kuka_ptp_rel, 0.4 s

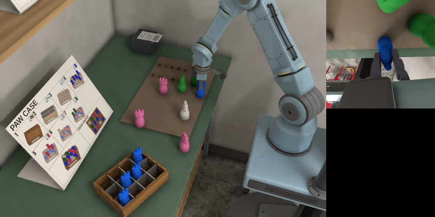R joints 32 38 7 120 -18 27 -33, 450 -195 873, -1 0 -100, 19 -98 0, 23. Torso joints 542. Base. Camera 202 998 1866, 24 -69 -68, -94 -34 1

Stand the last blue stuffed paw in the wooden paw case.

PTP_REL {A1 0.55, A2 -2.09, A3 0.68, A4 -0.07, A5 -0.17, A6 2.55, A7 -1.14}
GRIP(18.1)
